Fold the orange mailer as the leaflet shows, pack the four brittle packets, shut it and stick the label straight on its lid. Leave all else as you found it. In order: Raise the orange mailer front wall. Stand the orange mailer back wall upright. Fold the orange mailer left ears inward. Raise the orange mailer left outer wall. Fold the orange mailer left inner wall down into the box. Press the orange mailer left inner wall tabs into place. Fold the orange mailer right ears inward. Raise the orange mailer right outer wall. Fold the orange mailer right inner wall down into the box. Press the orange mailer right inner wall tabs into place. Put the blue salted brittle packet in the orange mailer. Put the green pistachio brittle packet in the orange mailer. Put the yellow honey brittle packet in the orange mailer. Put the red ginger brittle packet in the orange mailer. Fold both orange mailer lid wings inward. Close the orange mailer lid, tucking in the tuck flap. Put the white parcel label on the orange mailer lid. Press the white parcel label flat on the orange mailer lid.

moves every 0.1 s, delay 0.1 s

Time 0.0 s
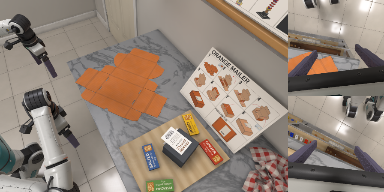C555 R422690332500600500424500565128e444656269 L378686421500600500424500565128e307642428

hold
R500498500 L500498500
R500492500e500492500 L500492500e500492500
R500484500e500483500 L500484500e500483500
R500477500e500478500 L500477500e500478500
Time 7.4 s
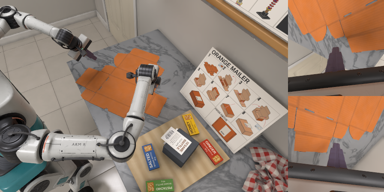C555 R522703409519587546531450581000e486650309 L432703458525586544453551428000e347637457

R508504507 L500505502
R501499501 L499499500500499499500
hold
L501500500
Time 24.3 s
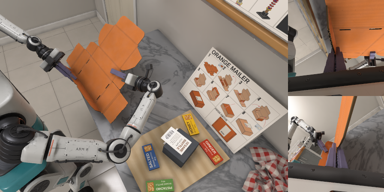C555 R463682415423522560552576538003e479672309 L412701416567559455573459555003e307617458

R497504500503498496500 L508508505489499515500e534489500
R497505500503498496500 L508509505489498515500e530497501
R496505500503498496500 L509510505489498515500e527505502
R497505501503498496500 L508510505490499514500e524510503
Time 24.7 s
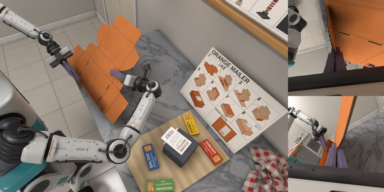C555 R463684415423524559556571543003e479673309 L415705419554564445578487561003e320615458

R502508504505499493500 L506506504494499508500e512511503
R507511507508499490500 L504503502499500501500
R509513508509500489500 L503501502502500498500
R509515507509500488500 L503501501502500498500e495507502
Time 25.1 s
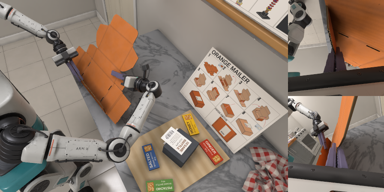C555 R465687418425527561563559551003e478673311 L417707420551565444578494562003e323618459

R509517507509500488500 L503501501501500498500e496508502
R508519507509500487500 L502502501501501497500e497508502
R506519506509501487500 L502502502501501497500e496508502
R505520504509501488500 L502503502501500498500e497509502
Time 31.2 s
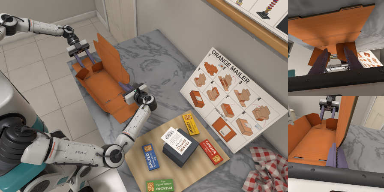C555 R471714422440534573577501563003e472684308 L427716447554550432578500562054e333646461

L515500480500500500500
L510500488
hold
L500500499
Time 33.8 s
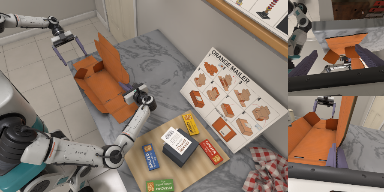C555 R471713422441533574578500562003e472684308 L394713468555552435577500564128e314644462

R504482495508500506500 L475500506
R505478494510500508500 L493500501
R505478495511500508500 L504501495
R504481496510500507500 L510503489
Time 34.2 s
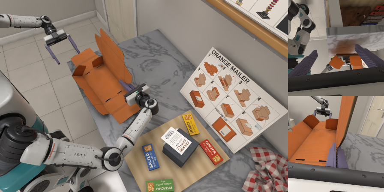C555 R473704419439517577578500562003e471686306 L388714469555551434577500564128e310644461

R502487498507500505500 L519504477500499500500
R501493499 L528505465
R500496500502500501500 L530506462499500499500e505498501
R500499500 L527506467
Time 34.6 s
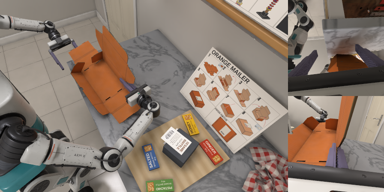C555 R473700419438510578578500562003e470687306 L399716456556551434576500565128e310643461

R499504501499500499500 L518504478
R498508502497500497500 L509502488
R497513503495500495500 L504500495
R497519504493500494500 L502499498501500501500
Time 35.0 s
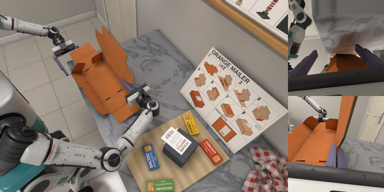C555 R473704420438516577578500562003e471686306 L404717449556550434576500565128e312643461

R497520505492500493500
R496518504492500493500 L500498500501500501500
R497516503493500494500 L500498500
R498513503495500495500 L500498500501500501500
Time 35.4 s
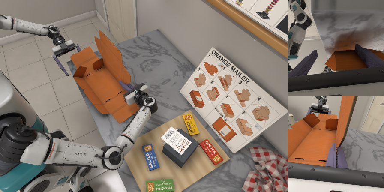C555 R471711421441530575578500562003e472685307 L404716449555552435576501565128e312642461

R499508502 L501498500
R500504500498500497500
R500502500498500498500 L500499500501500499500
hold
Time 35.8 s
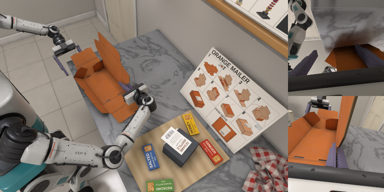C555 R471713422441533574578500562003e472684308 L404716449554553435576501565128e312641461

hold
L503496494503497502500
L506492488506494505500
L508490483509491507500e483481497
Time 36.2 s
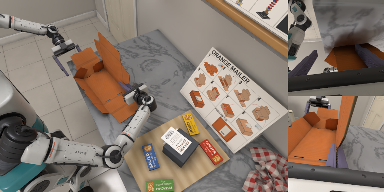C555 R471713422441533573578500563003e472684308 L406714447555558441573500568128e309637461

L510490482511490508500e484481496
L512492481513489507500e493480497
L515495482514489505500e505475498
L518496489513494505500e520475500
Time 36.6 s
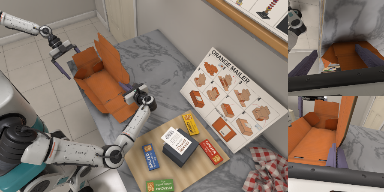C555 R471713422441534573578500563003e472684308 L411711439557574464560493580128e306627460

L521497499511499507500e533478500
L522496508510501506500e534483499
R500500500 L521494513510501504500e525490499
L518490514513500500500e515491498
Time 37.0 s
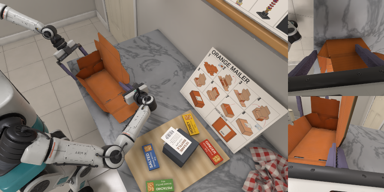C555 R471714422442534574578500562003e472684308 L420709441550583477561485578128e319619459

L515487512516500496500e506489497
L510483503518499493500e501485495
L506483494517499493500e500488496
L508490488512502499500e511495498
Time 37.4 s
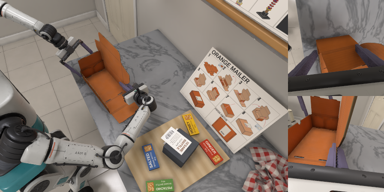C555 R471714422442534574579500562003e472684307 L424703443557582499558461572128e320614458

L513498487507505506500e525500499
L514504488504506513500e536501497
L512508489502505517500e544499493
R498500501 L510510491501505520500
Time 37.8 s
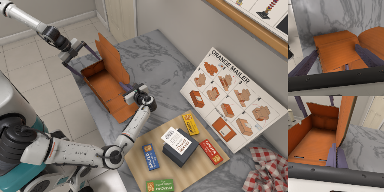C555 R471714422442534574579500562003e472684307 L430703438542591502569466564128e335613456

L508511493500504522500
L506512494497502521500
L504512495495501518500
L501514497495500514500
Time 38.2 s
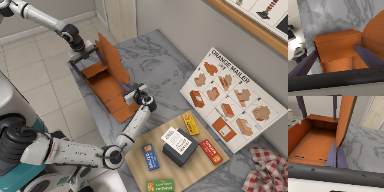C555 R471714422442534574579500562003e472684307 L433707436513599499578490562128e354616450

L498516499496500510500
L495517503500500507500
L493520505503500505500
L495527503505500505500
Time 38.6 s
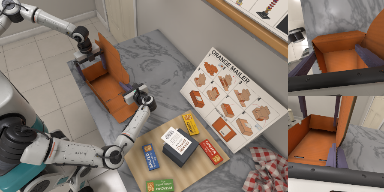C555 R471714422442534574579500562003e472684308 L432713437502600499578499562128e360620448

L497531502505500506500
L495521505504499504500
L491507510502499502500
L490499514
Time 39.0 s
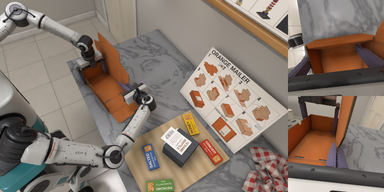C555 R470714422442534574579500562003e472684308 L430721438497600504579500562128e364623446

L489498517
L487498518
L486499519
L487501518
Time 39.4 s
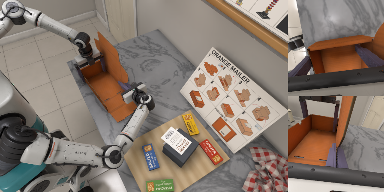C555 R469714424443534575579500561003e472685308 L428719442500600503581498559128e360622449

L489502514
hold
hold
hold
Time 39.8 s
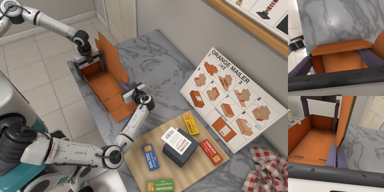C555 R470713423443534575579500561003e472685308 L426719444499600503580499560128e359622450

L497502505
L498503503
L499503501
L500503500
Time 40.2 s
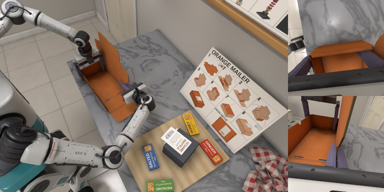C555 R470713423442534574579500561003e472684307 L427720443498600504580500560128e360622449

L501503500
L501503500
L500503499
L500503499
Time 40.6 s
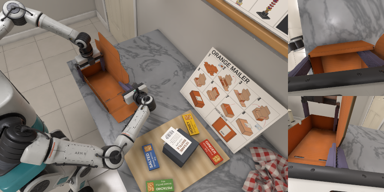C555 R471714422442534574579500561003e472684307 L428721443497600504579500562128e362623448

L501502499
L501502498
L501501497500500500500
L499500495500503500500
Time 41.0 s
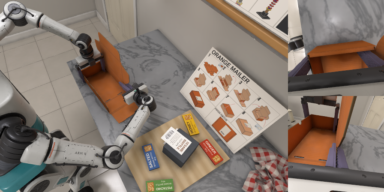C555 R471714422442534574579500562003e472684307 L428722442496600504579500562128e362623448

L496498495500507500500
L490495499502518501500
L485494505505529503500
L485495509508534503500
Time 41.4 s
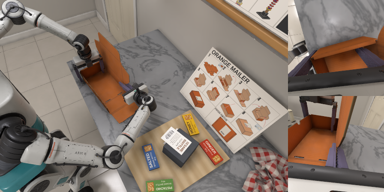C555 R471714422442534574579500562003e472684308 L425721441497600508589500545128e361622448

L488496511509533503500
L493497507506520502500
L497499502502507501500
hold
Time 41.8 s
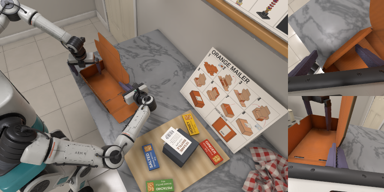C555 R471713422442534574579500562003e472684308 L420719444498598519600500507128e357618449

hold
L502499506506514499460
L505498511512528499460e499488496
L507497510513533498460e496491499
